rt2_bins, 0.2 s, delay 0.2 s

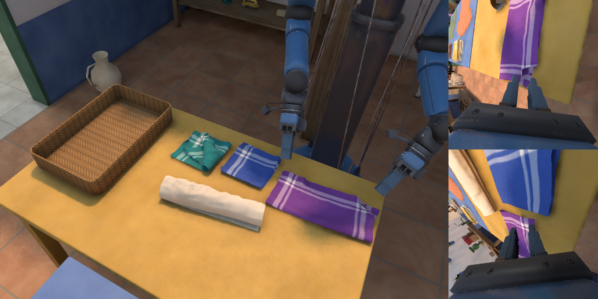R 444 -83 59, 66 23 -71, -73 -1 -68, 24. L 435 199 60, 64 -34 -69, -74 0 -68, 23. Base. Camera 1152 73 810, -61 -32 -72, -48 88 2

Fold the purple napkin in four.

0 128 128 128 128 128 128 191 128 128 128 128 128 128 192 137 129 128
